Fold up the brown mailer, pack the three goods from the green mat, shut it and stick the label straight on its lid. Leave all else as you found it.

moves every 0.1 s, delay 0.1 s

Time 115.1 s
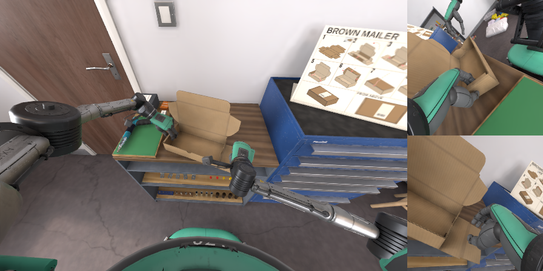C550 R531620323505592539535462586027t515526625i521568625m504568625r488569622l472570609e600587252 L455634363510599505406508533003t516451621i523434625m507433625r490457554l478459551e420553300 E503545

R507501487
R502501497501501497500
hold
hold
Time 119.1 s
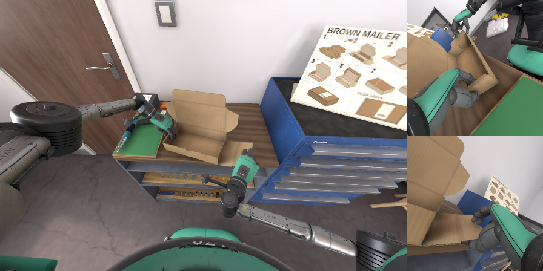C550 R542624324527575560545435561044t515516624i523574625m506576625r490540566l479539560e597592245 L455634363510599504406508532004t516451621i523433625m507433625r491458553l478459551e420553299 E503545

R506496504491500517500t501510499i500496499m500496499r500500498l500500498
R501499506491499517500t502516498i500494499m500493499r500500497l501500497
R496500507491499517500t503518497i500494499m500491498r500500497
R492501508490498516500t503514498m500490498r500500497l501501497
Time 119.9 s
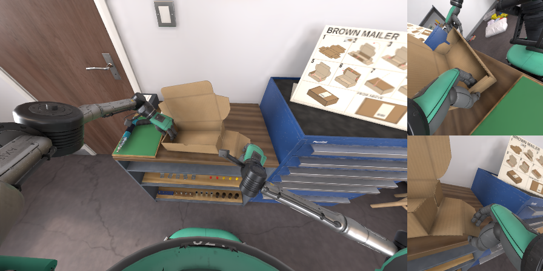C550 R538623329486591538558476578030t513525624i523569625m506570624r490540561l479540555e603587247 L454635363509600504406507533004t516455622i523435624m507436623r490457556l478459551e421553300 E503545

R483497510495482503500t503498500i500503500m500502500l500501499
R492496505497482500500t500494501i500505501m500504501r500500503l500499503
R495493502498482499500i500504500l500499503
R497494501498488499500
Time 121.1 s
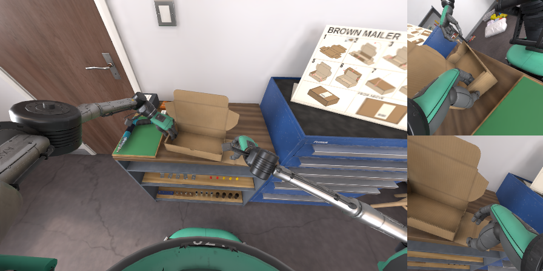C550 R530620331474593524529484594040t515519625i523574625m506575626r490540566l479539560e608581249 L455634363508600504406507534003t517453621i523434625m507435624r490456556l478459551e420552299 E503545

R499497498500496500500 L498511499499499502500
R498494499499490499500 L497512499
R497493501498485499500
R496494503500482499500
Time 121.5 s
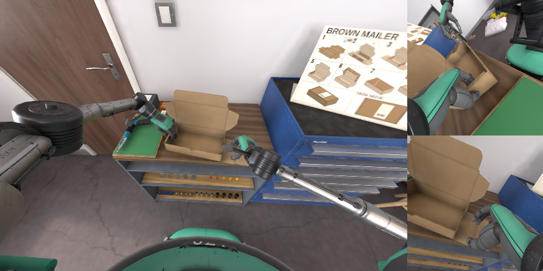C550 R529618330472594520519485597040t515519625i523574625m506575626r490540566l479539560e611577250 L455635364508600505406506533003t517453621i523434625m507435624r490456556l478459551e421553300 E503545

R496497503503482498500
R497500502506483497500
R498501502507484497500
R498502502508484497500
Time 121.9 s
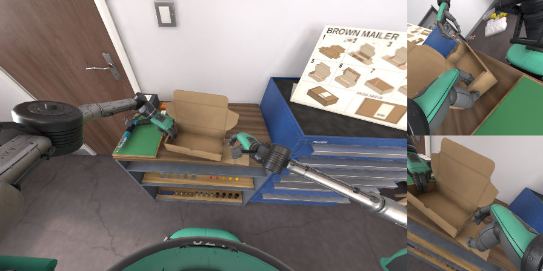C550 R528617330470594518493479597040t515519625i523574625m506575626r490540566l479539560e615572248 L455634364508600505406506533003t517453621i523434625m507435624r490456556l478459551e421553300 E503545

R498503503509484497500
R498503503510484497500
R498503503510484497500
R498504503510485498500
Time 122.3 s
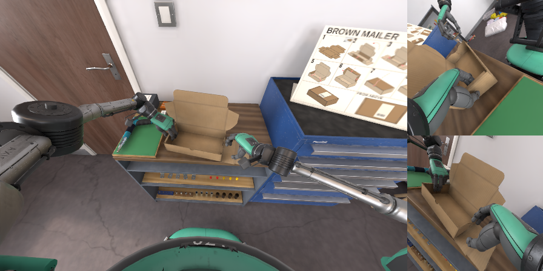C550 R527618331470592525469466589040t515519625i523574625m506575626r490540566l479539560e618568247 L455634364508600505406506533003t517453621i523434625m507435624r490456556l478459551e421553300 E503545

R496504503510486499500
R496505504512486500500
R495506504513486501500
R494507505512486501500
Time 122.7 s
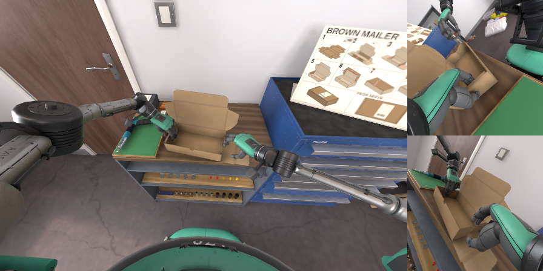C550 R526619332464587533451452573040t515519625i523574625m506575626r490540566l479539560e618568246 L455634364508600505406506533003t517453621i523434625m507435624r490456556l478459551e421553300 E503545

R493507506512486501500
R494508507510485501500
R494510507507484500500
R495510510505483500500
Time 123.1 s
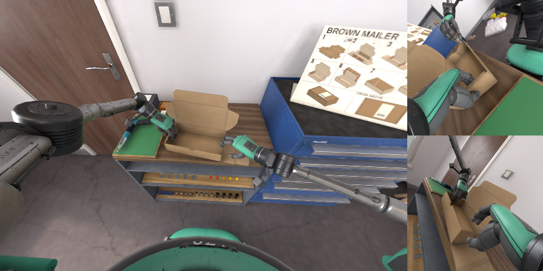C550 R523622334455581539438441551040t515519625i523574625m506575626r490540566l479539560e617568251 L455634364508600505406506533003t517453621i523434625m507435624r490456556l478459551e421553300 E503545

R496511510503483499500
R498507507501489499500
hold
R499501501500500500500
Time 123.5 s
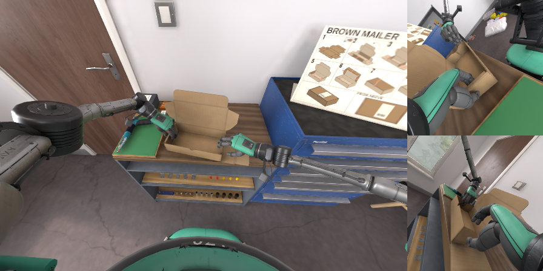C550 R522625336449579533429439536040t515519625i523574625m506575626r490540566l479539560e615565259 L455634363508600505406506533003t517453621i523434625m507435624r490456556l478459551e421553300 E503545

hold
hold
R507489498499506500500
R513480494498513500500
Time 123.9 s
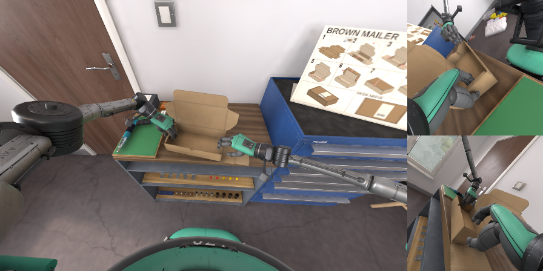C550 R522625336449579534430439537040t515519625i523574625m506575626r490540566l479539560e616564257 L455634364508600505406506533003t517453621i523434625m507435624r490456556l478459551e421553300 E503545

R513484492497517500500
R509494493496518500500
R506499494496518500500 L498509500498500502500
R505501494497519500500 L499506500
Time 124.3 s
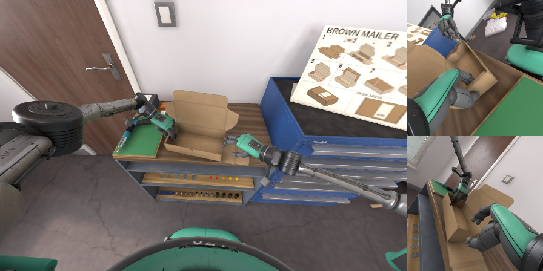C550 R528619333459581541441442556040t515519625i523574625m506575626r490540566l479539560e618569242 L455634364508600505406506533003t517453621i523434625m507435624r490456556l478459551e421553300 E503545

R505501494497519500500e486530463 L499503500498501501500
R505501494497519500500e484526468 L500500501
R504500494498519500500e480526471
R504500494498519500500
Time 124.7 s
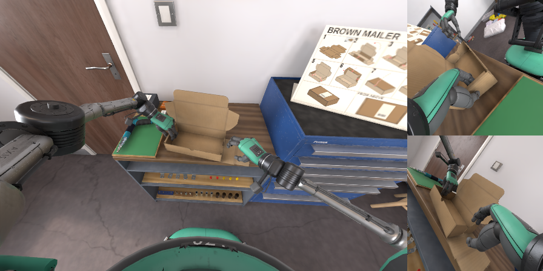C550 R531619329471583547459445573040t515519625i523574625m506575626r490540566l479539560e612581227 L455634363507600503406506534003t517453621i523434625m507435624r490456556l478459551e422553300 E503545

R503500494497519501500
R502501494497519501500
R501501494497519500500
R500501494497519500500
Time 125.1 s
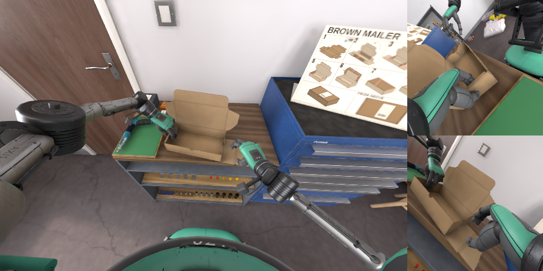C550 R533619327484585550482448583040t515519625i523574625m506575626r490540566l479539560e600591217 L455634363507600503406506534003t517453621i523434625m507435624r490456556l478459551e422553300 E503545

R500500494497519500500e465520487
R500500494497519500500
R499501495497519500500
R498501495497519500500
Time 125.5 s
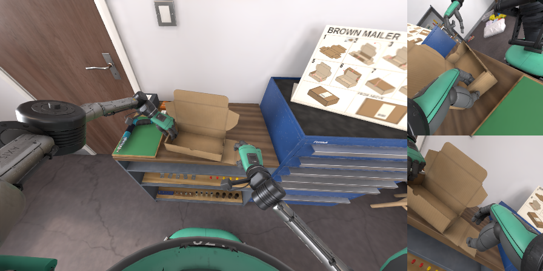C550 R534619324498588548507452587040t515519625i523574625m506575626r490540566l479539560e584599212 L455634363507600503406506534003t517453621i523434625m507435624r490456556l478459551e422553300 E503545

R497501495497519499500
R497501495497517500500
R498500498498510500500
hold
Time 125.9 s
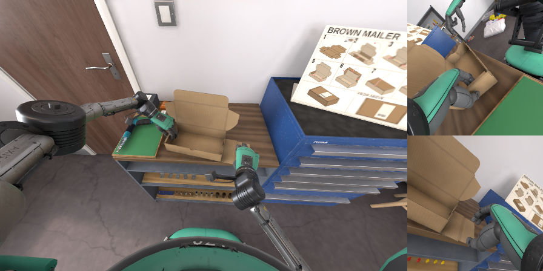C550 R534620322509590543530456585040t515519625i523574625m506575626r490540566l479539560e570604210 L455634363507600503406506534003t517453621i523434625m507435624r490456556l478459551e422553300 E503545

hold
R500500500500500500500
R500500500
R500501503
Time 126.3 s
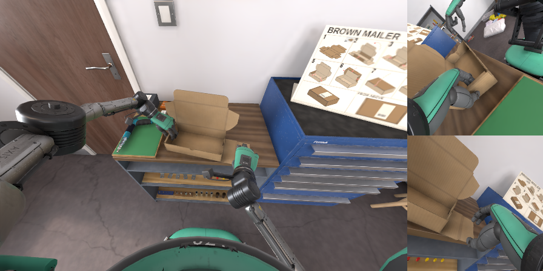C550 R534620322510590543531456584040t515519625i523574625m506575626r490540566l479539560e570604210 L455634363507600503406506534003t517453621i523434625m507435624r490456556l478459551e422553300 E503545

R503503519500498500500e503503516
R506504536501497500500e504505529
R507505544502496500500e504504534 L500500500
R507506544502495501500e504502533
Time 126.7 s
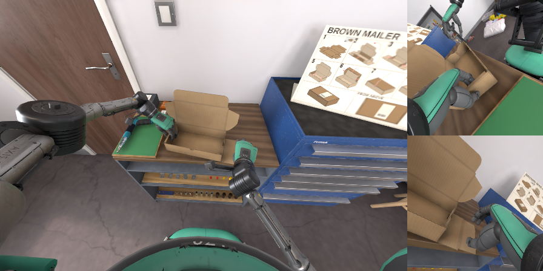C550 R536621335509589545527455585040t515519625i523574625m506575626r490540566l479539560e571605221 L455634363507600503406506534003t517453621i523434625m507435624r490456556l478459551e422553300 E503545

R506509543502494501500e506500532
R506512542503493500500
R506517538504491501500
R506522531504491501500
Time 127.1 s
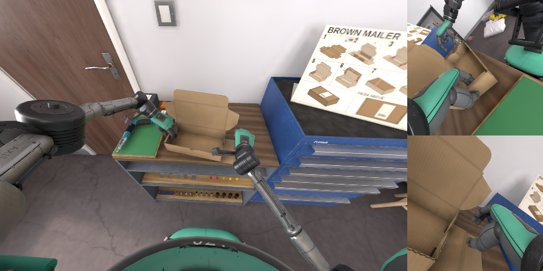C550 R538627353503587548519452586040t515519625i523574625m506575626r490540566l479539560e573605233 L455634363507600503406506534003t517453621i523434625m507435624r490456556l478459551e422553300 E503545

R504523517502494501500
R502521505501497500500
R500517500
R499513499
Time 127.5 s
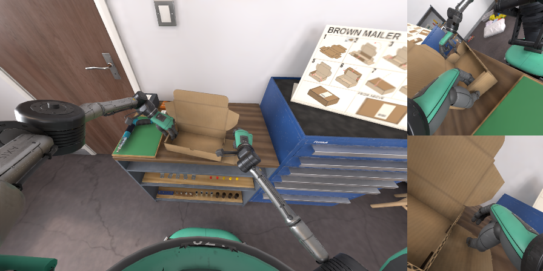C550 R538635358500586551514450585039t515521625i523574625m506575626r490540566l479539560e574604235 L455634363507600503406506534003t517453621i523434625m507435624r490457556l478459551e422553300 E503545

R499510495500502500500
R499508491500503500500t501495500
R498506486500505500500t501491501
R497504481499506500500t500487501e491503484
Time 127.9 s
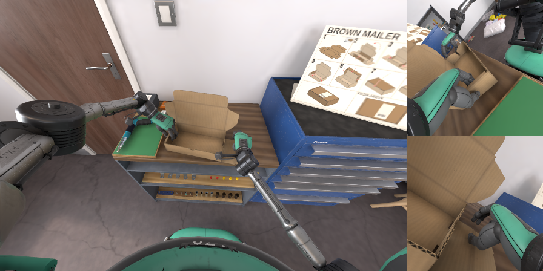C550 R538636354502586551518449584031t516529623i523574625m506575626r490540566l479539560e571605232 L455634363507600503406506534003t517453621i523434625m507435624r490456556l478459551e422553300 E503545

R496504479499507500500t500485502e491502483
R496504479500507500500t499483502e495501486
R496504482500506500500t498482502e499500490
R497504487499504500500t498481502e501500494
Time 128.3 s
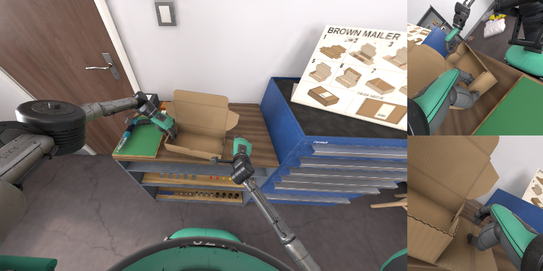C550 R537636347506586551526449582033t517527623i523574625m506575626r490540566l479539560e569606226 L455634363507600503406506534003t517453621i523434625m507435624r490456556l478459551e422553300 E503545

R498505492t497480502e501500497
R499505496499501499500t497479502e500500499
Rt497478501
Rt496478501
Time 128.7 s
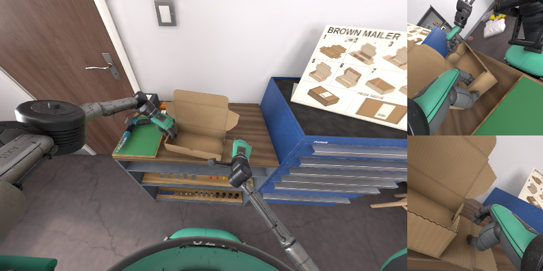C550 R537636345508586551528449581035t516524624i523574625m506575626r490540566l479539560e569606226 L455634363507600503406506534003t517453621i523434625m507435624r490456556l478459551e422553300 E503545

R500505498t496477501
R503497502t496476501
R508490508498499500500t496476500
R519490522497495501500
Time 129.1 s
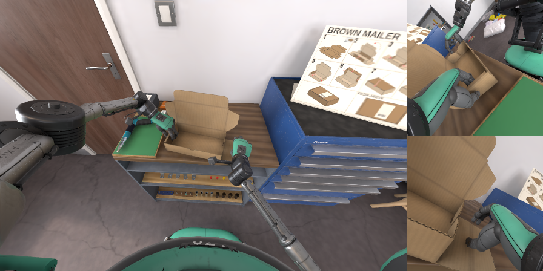C550 R538633347507586550527450582050t515509625i523574625m506575626r490540566l479539560e570606228 L455634363507600503406506534003t517453621i523434625m507435624r490456556l478459551e422553300 E503545

R528493536497491503500t497491499
R532496544497489504500t500508500e536485537
R530498543497489504500t502516500
R521502534498493503500t503516500 L500500500500500500500
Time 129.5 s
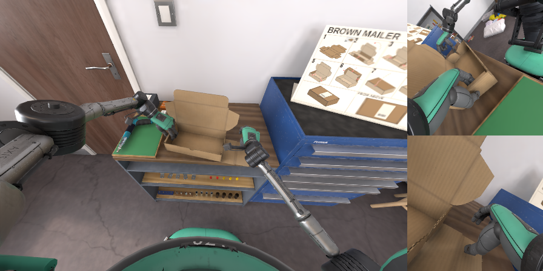C550 R549632363496589546517455588051t513509625i523574625m506575626r490540566l479539560e583600242 L455634363507600503406506534003t517453621i523434625m507435624r490456556l478459551e422553300 E503545

R511508522t502510500
R503512511500499500500t501505500
R500513502
R498508494 L500500499
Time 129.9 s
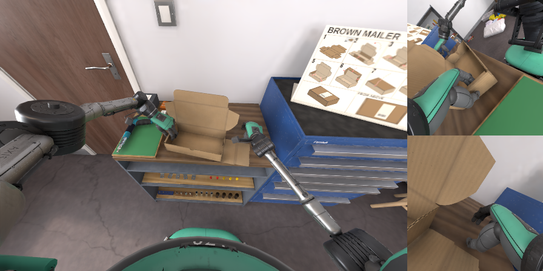C550 R552636370494589545515456589040t515520624i523574625m506575626r490540566l479539560e583599247 L455634363507600503406506534003t517453621i523434625m507435624r490456556l478459551e422553300 E503545

R498504488
R498503484500502500500
R499502481500505500500t499495501
R498502478500506500500t499493501
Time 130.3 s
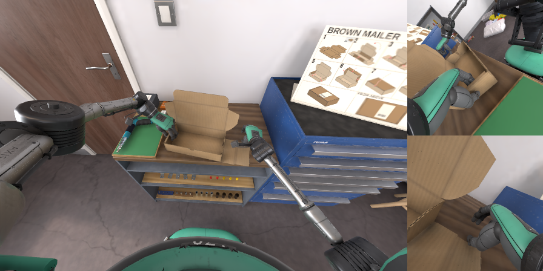C550 R551637364495589545518456588036t516524624i523574625m506575626r490540566l479539560e582601241 L455634363507600503406506534003t517453621i523434625m507435624r490456556l478459551e422553300 E503545

R498502477500507500500
R499502477500507500500t499492501e493505480
R498502479500506500500t499491501
R498503483499505500500
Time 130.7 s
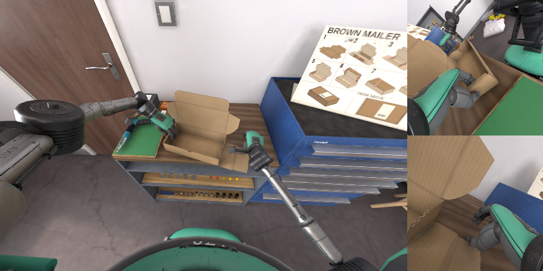C550 R551637355499589546526455586037t515523624i523574625m506575626r490540566l479539560e579603233 L455634363507600503406505535003t516453621i523435625m507435624r490456557l478459551e422552300 E503545

R498503488499504500500t499490500
R499503493
Rt499489500
Rt499489501 Lt504471482i498513495m498515493
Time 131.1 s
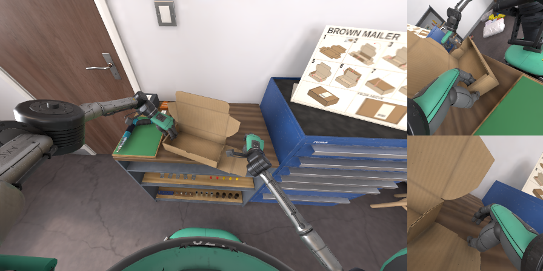C550 R551637352500589546529456585038t515521624i523574625m506575626r490540566l479539560e578604230 L455634363507600503407505535004t516454622i523435624m506435624r490456557l478459551e422552300 E503545

Rt499489501
Rt499488501
R499503499e514495506
Rt499488501e528489513
Rt500488501e533485517
Re531484518
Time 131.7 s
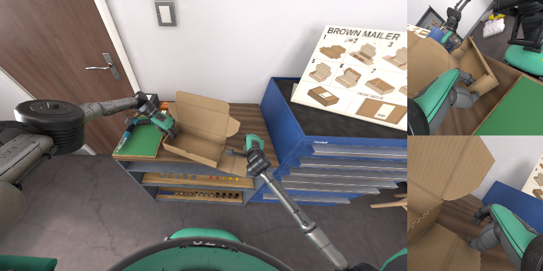C550 R550636352501589546529456585039t514520624i523574625m506575626r490540566l479539560e587600235 L455634363507600503407505535004t516454622i523435624m506435624r490456557l478459551e422552300 E503545

R500503499t500488501e528482519
Re526481520
Re523480521
R501502499t501485500i500504500m500504499e519481519
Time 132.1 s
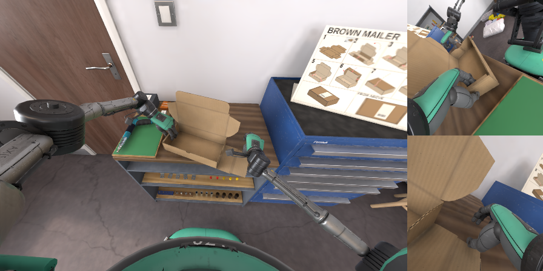C550 R550636352501589546529456585041t514519624i523574625m506575626r490540566l479539560e598592244 L455634363507600503407505535004t516454622i523435624m506435624r490456557l478459551e422552300 E503545

R501492500t501478499i500510500m500509499e514485512 L501503500
R500484499501501500500t500476499i500510500m500509500e508492504 L500506500
R497483491505505500500t500483498 L500509500
R494487482509509501500t500502500 L499511500
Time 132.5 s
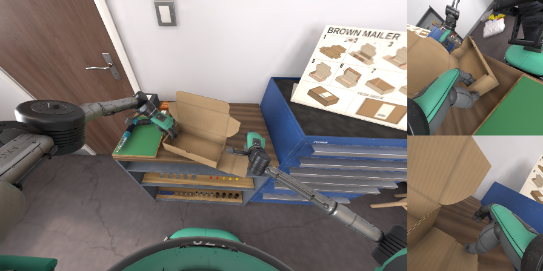C550 R550632352502588547530455584071t515498624i523584625m506583625r490540566l479539560e601589246 L456634363507600504407506535003t516454621i523435624m506435624r490456557l478459551e423553300 E503545

R488492469512511501500t500511501m500501500 L499513499t504472483i499514495
R485494460512511501500t500512501 L499515499
R484496456511510501500t500508500e490512476 L498516499
R483498456511510501500e488511478 L498517499
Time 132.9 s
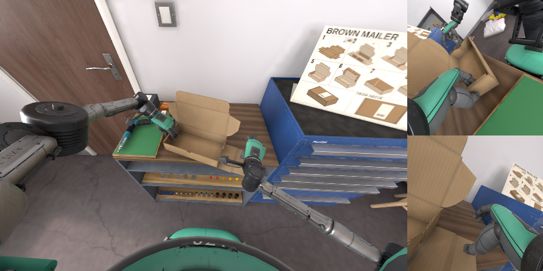C549 R546627338508579560543443569064t515506624i523585625m506585625r490540566l479539560e597594237 L456634364508600505407506535003t516454622i523436624m506435624r490456557l478459551e423554301 E503545

R484499458511511501500e484512479
R485500462512512501500
R488503471512512501500
R491506481512512501500
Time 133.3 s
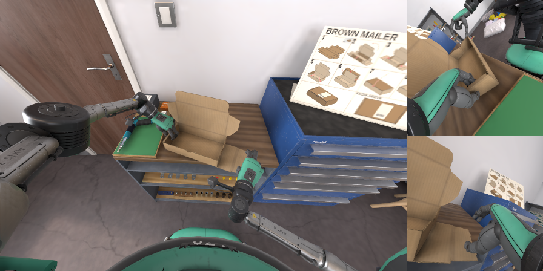C549 R541626320518568571555433550061t515509624i523585625m506585625r490540566l479539560e590599229 L455635365509599505407506535003t516454621i523436624m506435624r490456557l478459551e424554301 E503545

R493510487512512501500
R495514490512512501500
R496518494512512501500
R497521497511511501500
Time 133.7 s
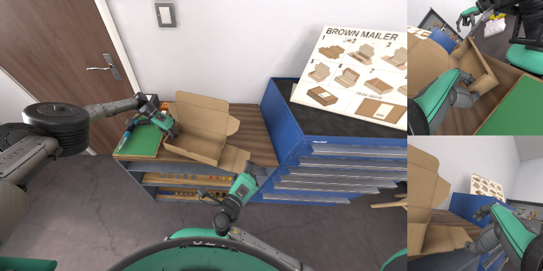C549 R539630313530554578563427526061t515509624i523585625m506585625r490540566l479539560e578604227 L455635365509599505407506535003t516454621i523436624m506435624r490456557l478459551e423554301 E503545

R498526501506506500500
R501527506502502500500e489503510
R505517514e495501508
R506506519e496501503
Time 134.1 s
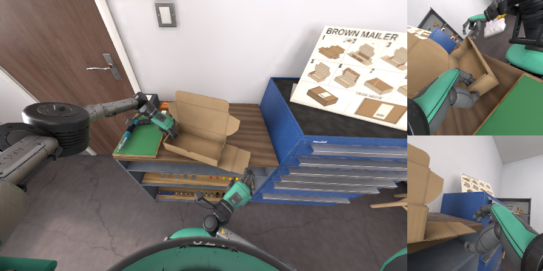C549 R539640314537547581565425514061t515509624i523585625m506585625r490540566l479539560e571606230 L456634365509599505407506535003t516454621i523436624m506435624r490456557l478459551e424554301 E503545

R506501519e498500502
R506498515500499500500
R506491508503496502500
R507485501507492504500
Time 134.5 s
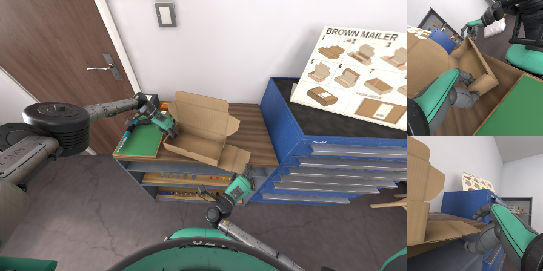C549 R542639320535546581565426514061t515509624i523585625m506585625r490540566l479539560e573605231 L456635365509599505407506535003t516454621i523436624m506435624r490456557l478459551e424554301 E503545

R506482498509489506500
R504481500509488506500
R500482504505488508500
R496483508501488510500
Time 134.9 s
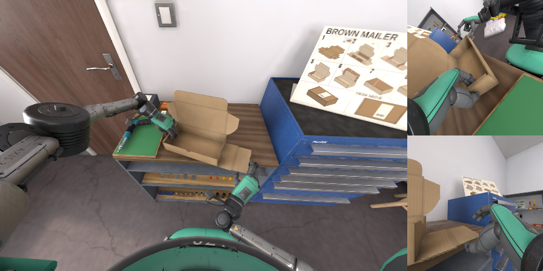C549 R543632319520539590569429515061t515509624i523585625m506585625r490540566l479539560e582602228 L455635365509600505407506535003t516454621i523436624m506435624r490456556l478459551e424554301 E503545

R492484511498488510500
R491487513496488510500
R493493513494489511500 L501516498
R496499513492490512500t501500501
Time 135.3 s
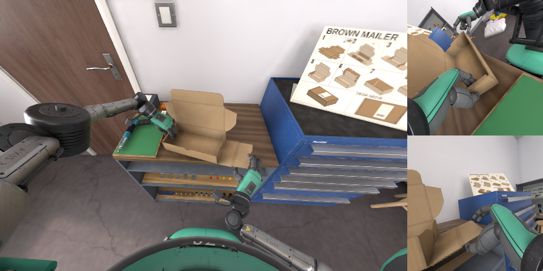C549 R539625323495542591575442531061t514509624i523585625m506585625r490540566l479539560e592598228 L455635365509600504406507535003t516454622i523436624m506436623r490456555l478459551e424555301 E503545

R498502513490491512500
R499502513489492512500r499500501
R498503513489492513500t503501500
R496503513488491511500t504504500i500497500l500500499e515489507
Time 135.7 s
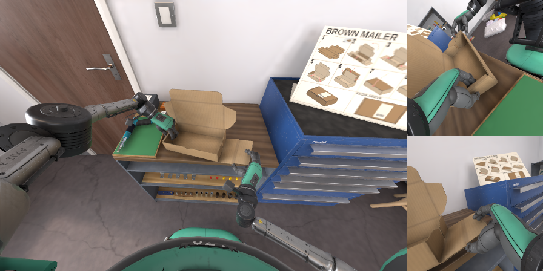C549 R538625326476551582578460548064t511508625i523585625m509590625r490541566l479539560e599593228 L455635365508600504406506534003t516454622i523436624m505436623r490456556l478459551e424555301 E503545

R494502512487492505500t505513499i500493500m496489499r500500497l500500497e512491510
R493500511485493498500t506521498i500488500m495483499e507494512
R493499512484494493500t507517499i500492500m495484499r500500497l501500497e503497515
R493499511484495491500t505510499i500494499m497488499r500500497l501501498e501498517
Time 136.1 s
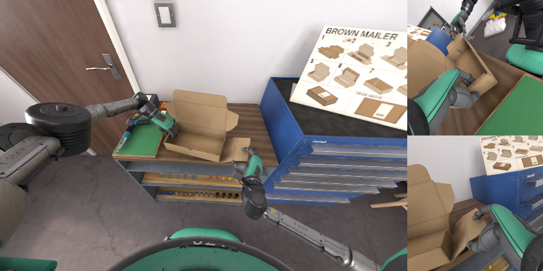C549 R536625329465563569573472563041t513522624i523576625m507581624r490541563l479539557e603590233 L456635365508600504406506535003t516454621i523436624m505436623r490456557l478459551e424554301 E503545

R494499510485495490500t501483501i500510500m499507501r500500503l500500502
R494498510486494490500r500500503l500500503
R495498510486493489500l500500502
R495497508486494489500r500500502l500500502
